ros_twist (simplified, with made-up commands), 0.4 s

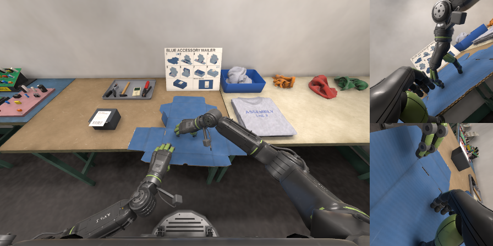R 516 -8 18, 29 0 -96, 7 100 2, 70, tips 12 5 124, 19 91 125, 4 89 125, -12 90 122, -27 91 108. L 378 65 50, 64 -16 -75, -73 19 -66, 54, tips 14 -10 124, 21 -77 125, 4 -79 125, -12 -76 122, -27 -77 109. Base. Head 0 48. Camera 98 1 583, 67 0 -74, 0 -100 0

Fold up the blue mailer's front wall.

right_twist: {linear: {x: 0.000, y: 0.001, z: 0.000}, angular: {x: 0.00, y: 0.00, z: 0.00}}
right_gripper: {position: 0.069}
right_thumb: {thumb_x: 0.000, thumb_y: 0.000, thumb_z: 0.000}
right_index: {index_x: 0.000, index_y: 0.000, index_z: 0.000}
right_middle: {middle_x: 0.000, middle_y: 0.000, middle_z: 0.000}
right_ring: {ring_x: 0.000, ring_y: 0.000, ring_z: 0.000}
right_little: {little_x: 0.000, little_y: 0.000, little_z: 0.000}
left_twist: {linear: {x: 0.116, y: 0.001, z: 0.049}, angular: {x: 0.05, y: 0.21, z: 0.23}}
left_gripper: {position: 0.014}
left_thumb: {thumb_x: 0.001, thumb_y: -0.045, thumb_z: -0.012}
left_index: {index_x: -0.003, index_y: 0.024, index_z: -0.005}
left_middle: {middle_x: 0.000, middle_y: 0.012, middle_z: -0.003}
left_ring: {ring_x: 0.000, ring_y: 0.000, ring_z: 0.000}
left_little: {little_x: 0.000, little_y: 0.000, little_z: 0.000}
cmd_vel: {linear: {x: 0.000, y: 0.000}, angular: {z: 0.000}}
head: {pan: 0.00, tilt: 0.00}
